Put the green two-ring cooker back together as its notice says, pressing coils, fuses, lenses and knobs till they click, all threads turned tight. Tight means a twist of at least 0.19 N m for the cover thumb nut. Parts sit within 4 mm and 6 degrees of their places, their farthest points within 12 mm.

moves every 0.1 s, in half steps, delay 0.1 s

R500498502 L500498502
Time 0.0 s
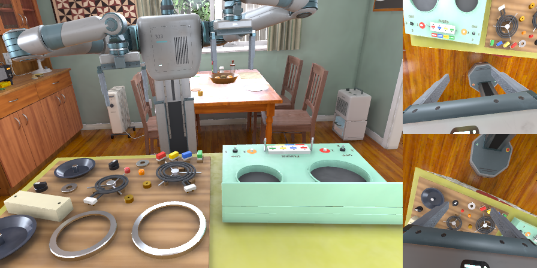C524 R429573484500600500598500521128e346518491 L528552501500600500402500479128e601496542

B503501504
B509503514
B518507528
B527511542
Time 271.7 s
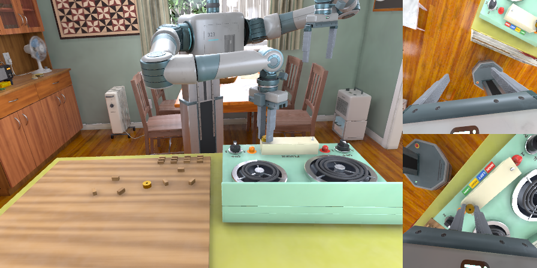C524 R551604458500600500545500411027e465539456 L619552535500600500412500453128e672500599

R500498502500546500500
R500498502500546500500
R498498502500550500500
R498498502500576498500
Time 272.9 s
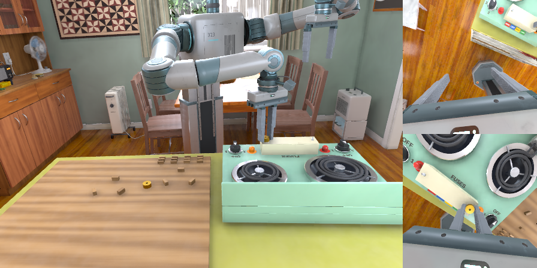C524 R551604458500600500403500477027e466545457 L619552535500600500412500453128e672500599

R498498502500632498500e504512503
R498498502500606498500
R498498502500576500500
R498498502500554500500
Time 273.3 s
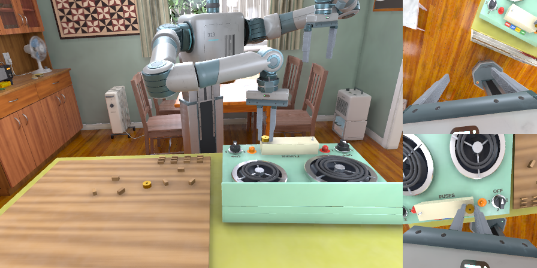C524 R551604458500600500409500543027e466547457 L619552535500600500412500453128e672500599

R498498502500548500500
R498498502500546500500
R498498502500550500500
R498498502500574500500
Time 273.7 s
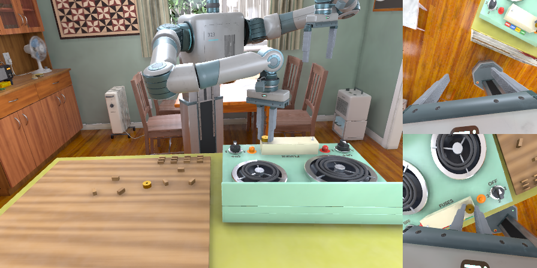C524 R551604458500600500426500567027e466548457 L619552535500600500412500453128e672500599

R498496502500596498500
R498496502500580498500
hold
hold
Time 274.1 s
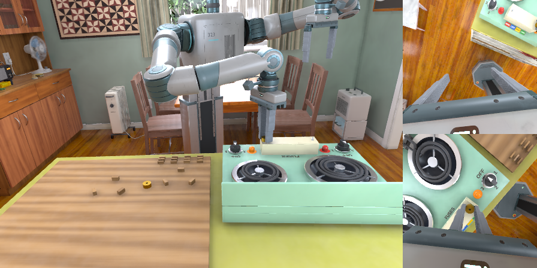C524 R551604458500600500463500593027e466550458 L619552534500600500412500453128e672500599

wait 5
R498494502
hold
hold
R498494502500454500510
R498494502500408502509
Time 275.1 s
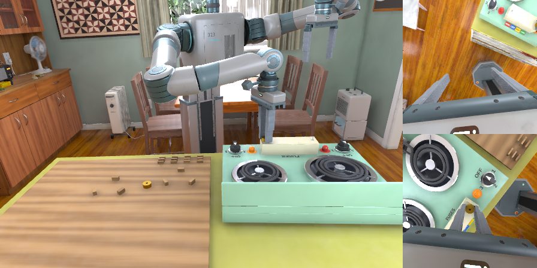C524 R551604458500600500458500591037e466550458 L619552535500600500412500453128e672500599

R498496502500376502500
R498500502500368502500
R498500502500366500500
R498498502500364500500
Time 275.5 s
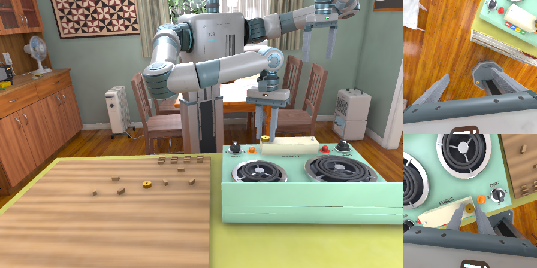C524 R551604458500600500406500535036e466546457 L619552535500600500412500453128e672500599

R498498502500364500500
R498498502500364500500
R498500502500364500500
R498498502500364500500
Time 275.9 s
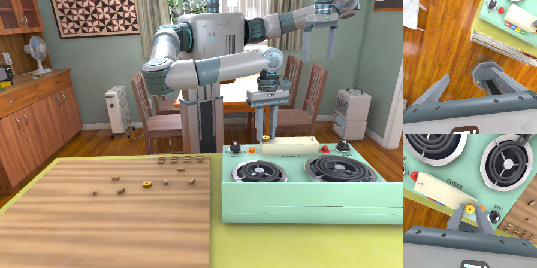C524 R551604458500600500411500455036e466544456 L619552535500600500412500453128e672500599

R498498502500364500500
R498498502500364500500
R498498502500364502500
R498498502500364502500
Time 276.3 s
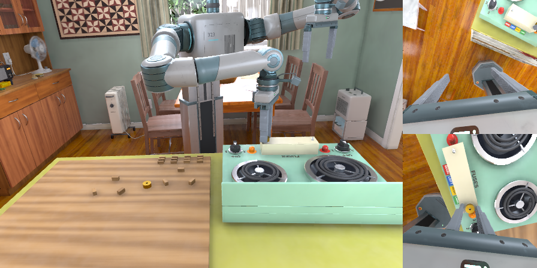C524 R550604458500600500473500404036e465541456 L619552535500600500412500453128e672500599

R500498502500364500500
R500498502500364500500
R498498502500364500500
R496498501500364502500
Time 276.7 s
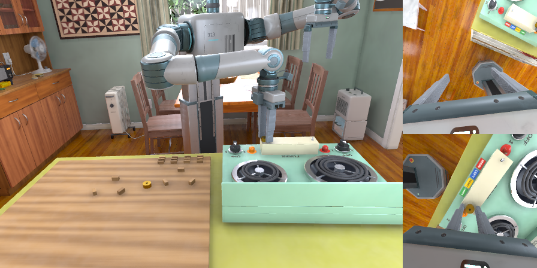C524 R551604458500600499552499415036e465539456 L619552535500600500412500453128e672500599

R498498502500364502500
R498498502500364502500e502484498
R498498502502364500500
R498498502502364500500
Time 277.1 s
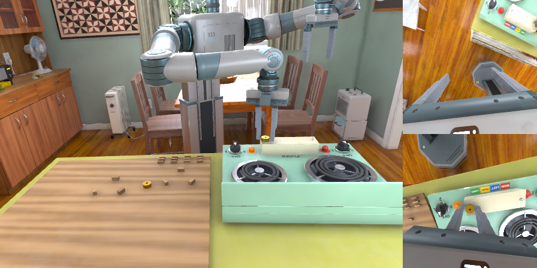C524 R551604458500600499598500481036e465536455 L619552535500600500412500453128e672500599

R498498502500364500500
R498498502500364500500
R498498502500364502500
R498498502500364502500
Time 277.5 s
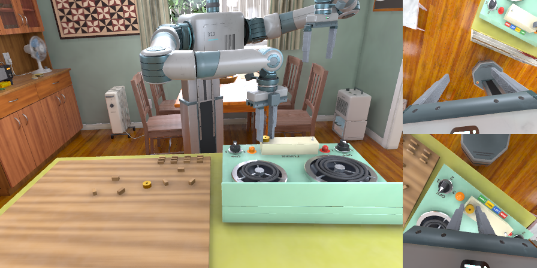C524 R550604458500600500580500559036e465535455 L619552535500600500412500453128e672500599

R500498502500364500500
R498498500500372500500
R498498500500410500500
hold
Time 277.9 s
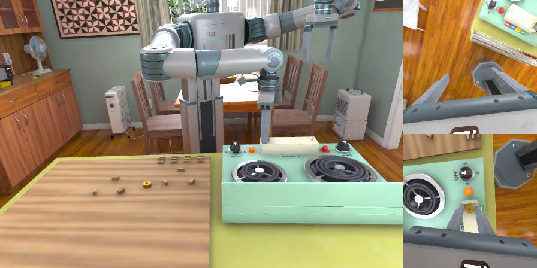C524 R551604458500600500519500598036e465533455 L619552535500600500412500453128e672500599

hold
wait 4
R498500502
hold
hold
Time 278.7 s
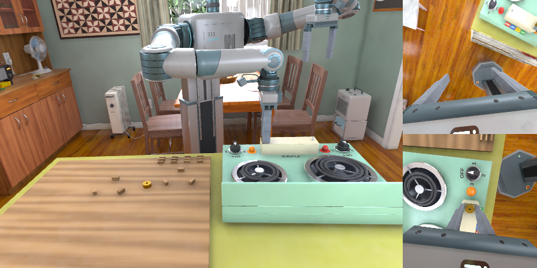C524 R551604458500600500513500599036e465533455 L619552535500600500412500453128e672500599

R498500502498546500486
R498498502498592500500
R498498502500624498500e500506500
R498498502500632498500
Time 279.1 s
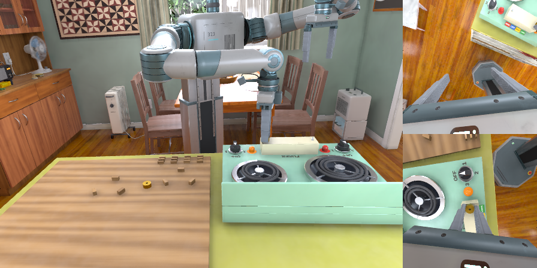C524 R551604458500600500553500585027e465534455 L619552535500600500412500453128e672500599

R498498502500636498500
R498498502500636500500
R498498502500636500500
R498498502500636498500
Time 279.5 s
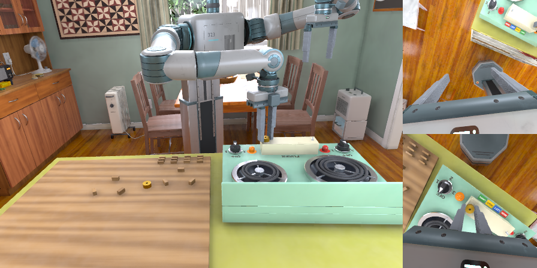C524 R551604458500600500598500519027e466536455 L619552535500600500412500453128e672500599

R498498502500636498500
R498498502500630498500
R498498502500606498500
R498498502500576500500
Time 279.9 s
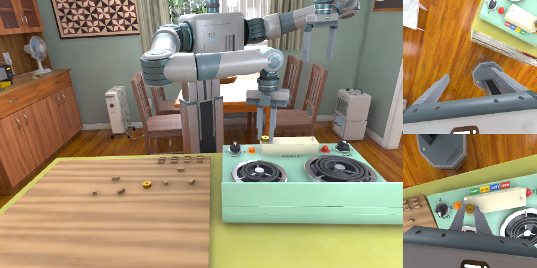C524 R551604458500600500584500445027e465538455 L619552535500600500412500453128e672500599

R498498502498556500500
R498498502498548500500
R498498502500546500500e500500500
R498498502500550498500
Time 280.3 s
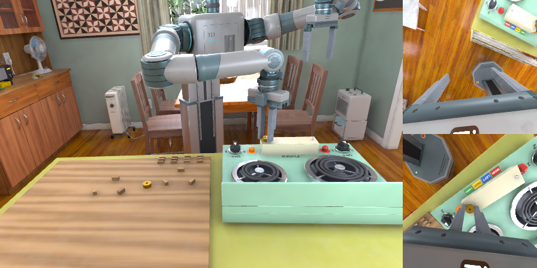C524 R551604458500600500562500421027e466539456 L619552535500600500412500453128e672500599

R498498502500574498500
R498498502500604498500
R498498502500626500500
R498498502500634500500
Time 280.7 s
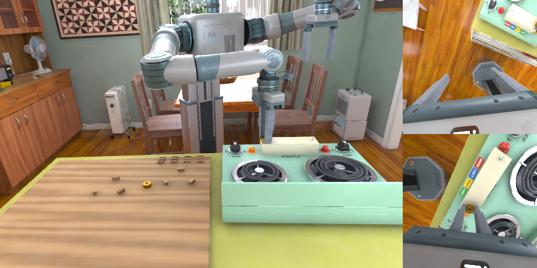C524 R551604458500600500510500401027e465540456 L619552535500600500412500453128e672500599

R498498502500636500500
R498498502498636500500
R498498502498636500500
R498498502498636498500e502512502
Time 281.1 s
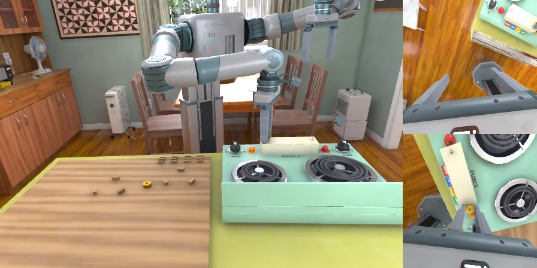C524 R551604458500600500434500425027e466543456 L619552535500600500412500453128e672500599

R498498502500636498500
R498498502500636498500
R498498502500636498500
R498498502500630500500
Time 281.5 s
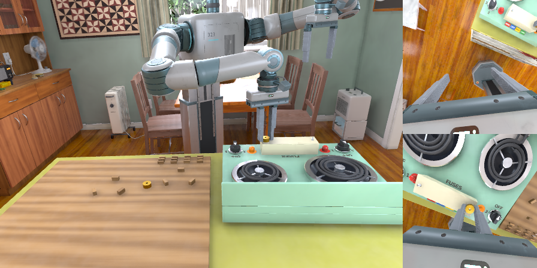C524 R551604458500600500400500498027e466545457 L619552535500600500412500453128e672500599

R498496502500604500500
R498496502500576500500
R498496502500556500500
R498496502500548500500
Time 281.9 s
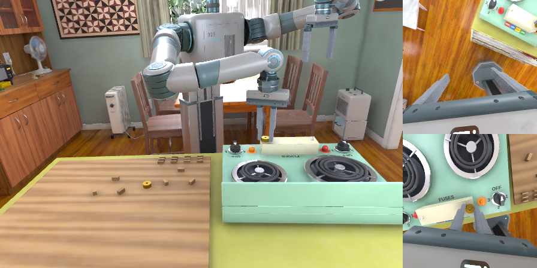C524 R551604458500600500413500549027e466547457 L619552535500600500412500453128e672500599

R498496502500546500500
R498496502500550500500
R498496502500576498500
R498496502500596498500
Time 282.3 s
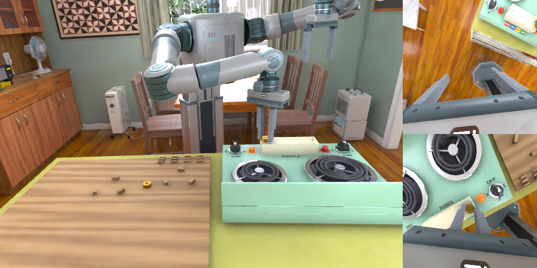C524 R551604458500600500434500575027e466549458 L619552535500600500412500453128e672500599

R498498502500488500500
hold
hold
hold
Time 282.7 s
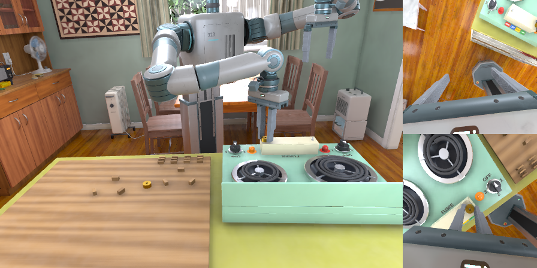C524 R551604458500600500432500573027e466549458 L619552535500600500412500453128e672500599

hold
R498498502500520500500
R498498502500538500500
R498500502500538500500
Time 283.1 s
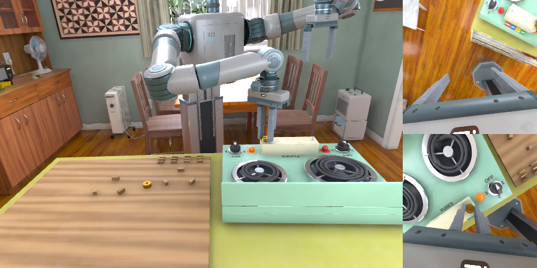C524 R551604458500600500437500578027e467549458 L619552535500600500412500453128e672500599

hold
hold
hold
hold
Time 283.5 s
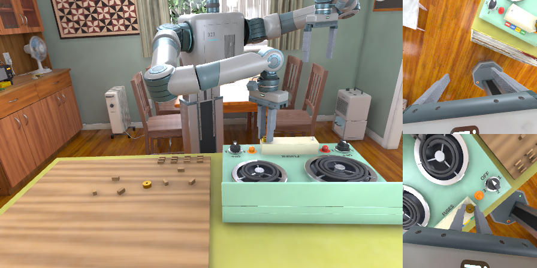C524 R551604458500600500444500583027e467550458 L619552535500600500412500453128e672500599

R498498502500512500490
R498498502500520500500
R498498502500518500500
hold
hold
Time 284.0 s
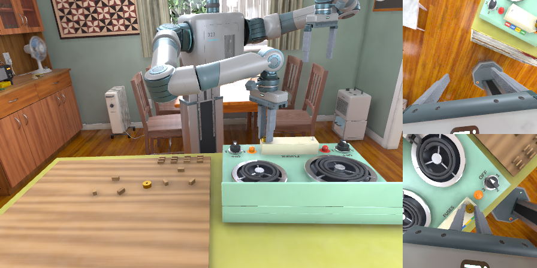C524 R551604458499600500452500587027e467550458 L619552535500600500412500453128e672500599

hold
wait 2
R498498502500512500500
R498498502500520500500
R498498502500518500500
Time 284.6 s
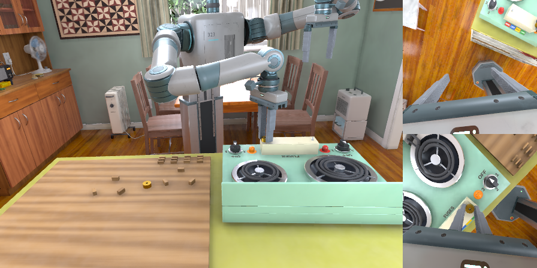C524 R551604458499600500455500589027e467550458 L619552535500600500412500453128e672500599

hold
hold
hold
R498498502500510500500
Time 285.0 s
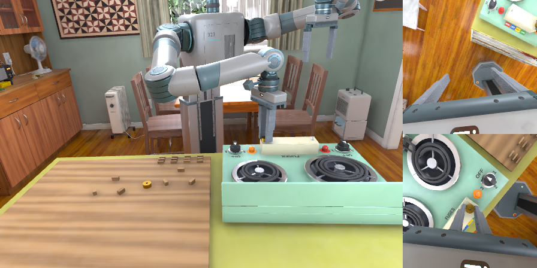C524 R551604458499600500460500592027e467551458 L619552535500600500412500453128e672500599

R498498502500520500500
hold
hold
hold
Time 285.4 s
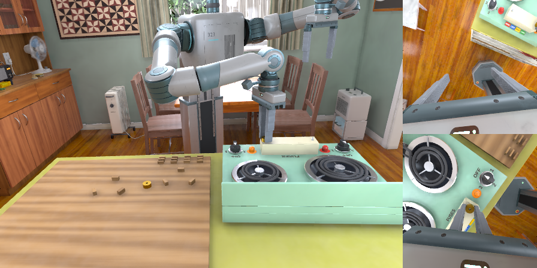C524 R551604458499600500468500595026e467551458 L619552535500600500412500453128e672500599

hold
R498498502498508500500
R498498502498516500500
hold
R498498502500508498500
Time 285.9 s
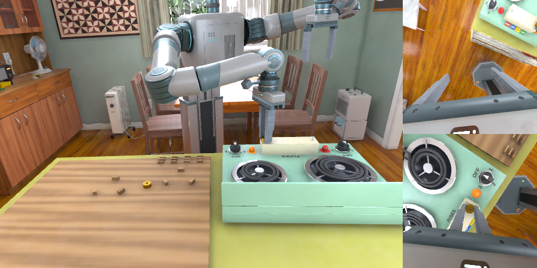C524 R551604458499600500473500596026e467551458 L619552535500600500412500453128e672500599

hold
hold
R498498502500462500510
R498498502500424500509
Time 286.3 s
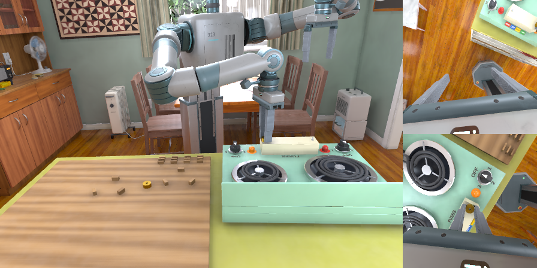C524 R551604458500600500474500596026e467551458 L619552535500600500412500453128e672500599

R498498502500396500500
R498500502500388500500
R498498500500386500500
R498498500500392500500
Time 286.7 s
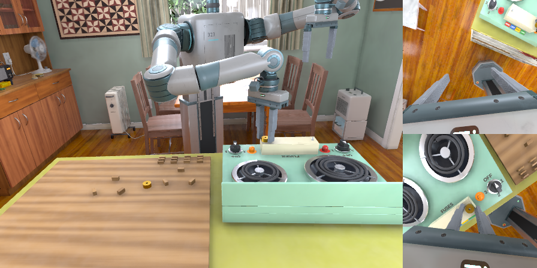C524 R551604458500600500423500564035e466549457 L619552535500600500412500453128e672500599

R498498502500424500500
hold
R498498502500488500500
hold
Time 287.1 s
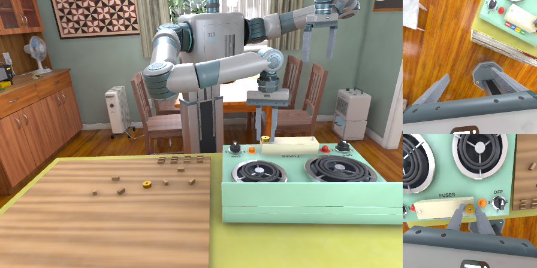C524 R551604458500600500404500527035e466547457 L619552535500600500412500453128e672500599

hold
R498498502500536500487
R498498502500572500500
R498498502500596500500
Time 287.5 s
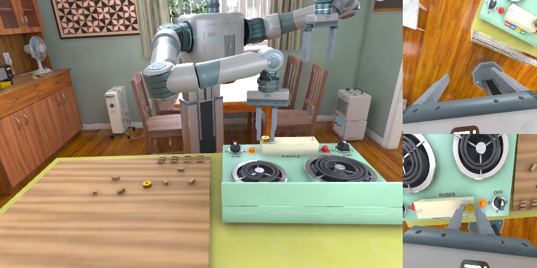C524 R551604458500600500407500537027e466548457 L619552535500600500412500453128e672500599

R498498502500490500500
hold
R498498502500450500494
hold
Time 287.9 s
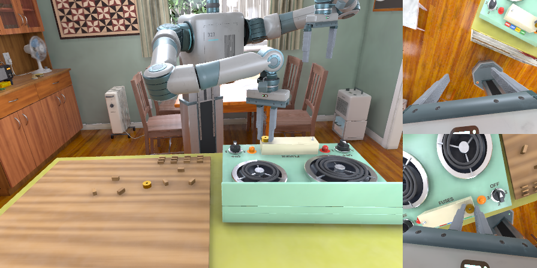C524 R551604458500600500410500544028e466548457 L619552535500600500412500453128e672500599

hold
R498498502500518500500
R498498502500536500500
R498498502500534500500
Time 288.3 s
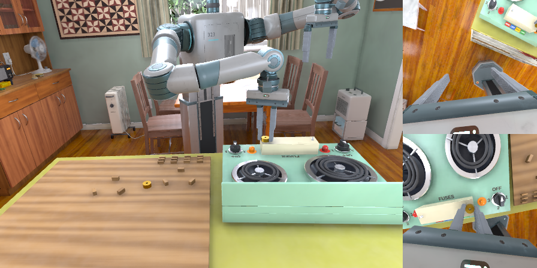C524 R551604458500600500410500545027e466548457 L619552535500600500412500453128e672500599

R498498502500520500500
hold
hold
hold
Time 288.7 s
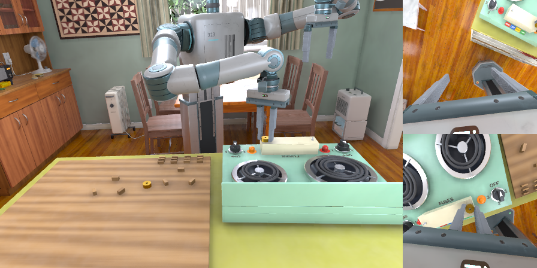C524 R551604458500600500416500555027e467549458 L619552535500600500412500453128e672500599

R498498502500510500490
R498498502500518500500
R498498502500518500500
hold
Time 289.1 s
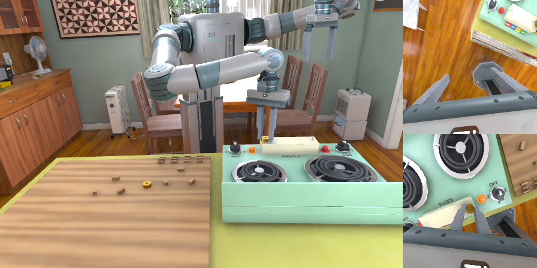C524 R551604458500600500420500560027e467549458 L619552535500600500412500453128e672500599

hold
hold
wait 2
R498498502500510500500
R498498502500518500500
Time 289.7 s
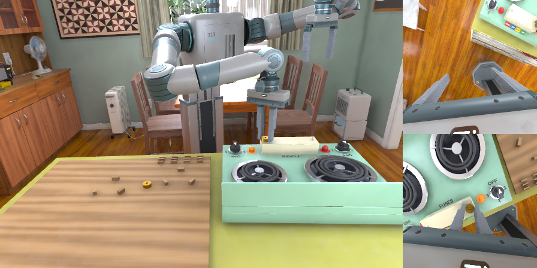C524 R551604458500600500422500562027e467549458 L619552535500600500412500453128e672500599

R498498502500518500500
hold
hold
hold
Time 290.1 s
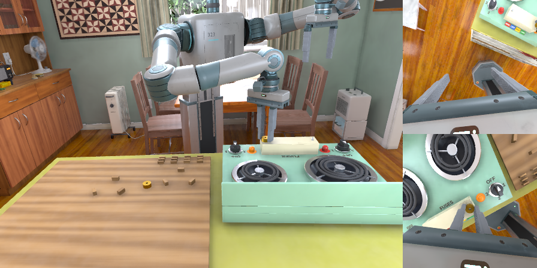C524 R551604458500600500427499569026e467550458 L619552535500600500412500453128e672500599

R498498502500510500500
R498498502498518500500
R498498502498518500500
hold
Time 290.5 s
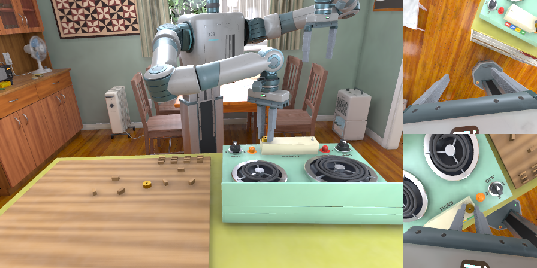C524 R551604458500600500431500573026e467550458 L619552535500600500412500453128e672500599

hold
hold
R498498502500502500515
hold
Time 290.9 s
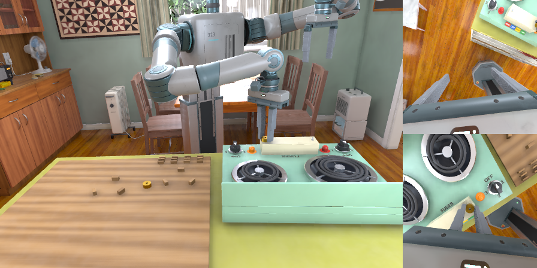C524 R551604458500600500433500574027e467550458 L619552535500600500412500453128e672500599

hold
hold
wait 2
R498494502
R494484501
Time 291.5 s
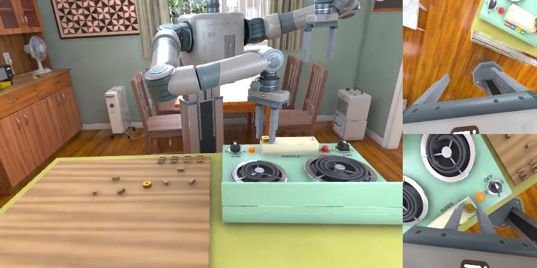C524 R551604458499600500434500575041e467550458 L619552535500600500412500453128e672500599

R488474498
R463468491500498500500e465474493
R433466486500494500500e437452490
R398474477502490500500e399456496
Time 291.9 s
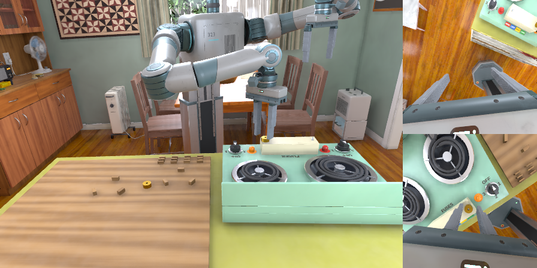C524 R546599456499600499433500574041e462545457 L620552535500600500412500453128e672500599

R377482471502488500500e381468505
R365492469502486500500
R363494469500484500500
R363498469500482500500
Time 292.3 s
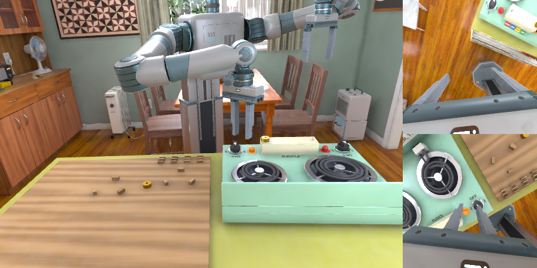C524 R524597451500600500427500568041e440541458 L619552535500600500412500453128e672500599

R363498469500482500500
R363500469500482500500
R363498469500482500500
R363498469500480500500
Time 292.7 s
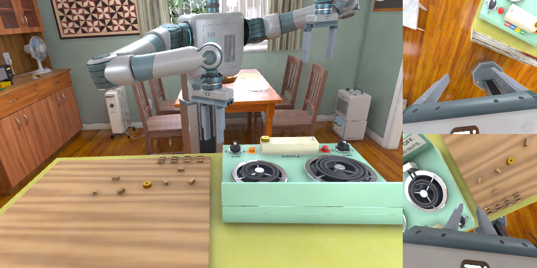C524 R500597445501600500420501560041e417539466 L619552535500600500412500453128e672500599

R364498467500480502500
R364504467500482502500
R363510469500482502500
R367520470500484500500
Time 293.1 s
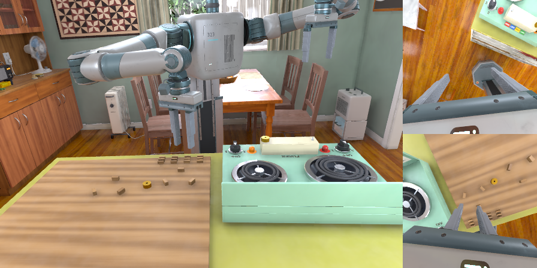C524 R476598438500600500413500550041e399536476 L619552534500600500412500453128e672500599

R375530471500486500500
R389544475500488500500
R406558479500490502500
R432572485
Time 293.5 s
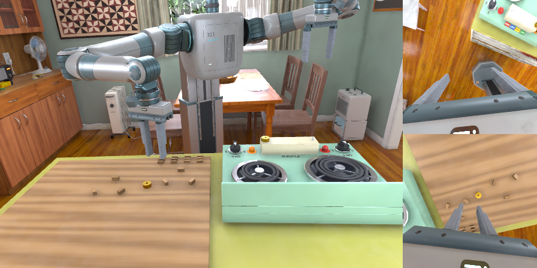C524 R456606433501600501410500543041e388534486 L619552534500600500412500453128e672500599

R451580489
R472570495498498500500
R486552499
R496528501
